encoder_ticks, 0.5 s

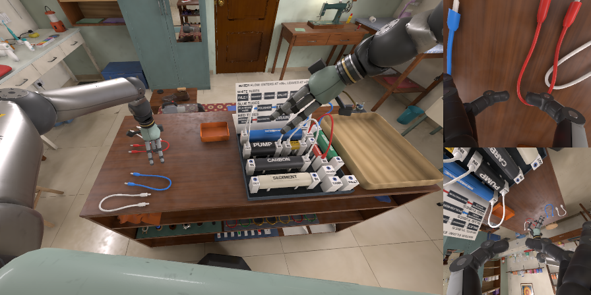R joints 121 57 -102 112 -57 27 5, 545 -142 1179, 21 57 -79, -90 42 7, 25, tips 0 -22 129, 23 103 129, 0 20 130, -23 103 129. L joints 91 41 -112 67 -72 10 -43, 606 363 859, -4 -2 -100, 95 32 -5, 24, tips 0 22 129, 23 -103 129, 0 -19 130, -23 -102 129. Torso joints 754. Base. Head 6 50. Camera 134 7 1475, 63 6 -77, 10 -100 0
3426,2697,892,3320,1397,2360,2106,25,0,-22,129,23,103,129,0,20,130,-23,103,129,3079,2514,777,2815,1233,2167,1554,24,0,22,129,23,-103,129,0,-19,130,-23,-102,129,754,0,0,2048,2112,2622

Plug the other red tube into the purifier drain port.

3425,2697,892,3320,1397,2360,2106,24,0,-22,129,23,103,129,0,21,131,-23,103,128,3026,2478,771,2757,1270,2170,1545,24,0,22,129,23,-103,129,0,-20,130,-23,-102,129,754,0,0,2048,2112,2622
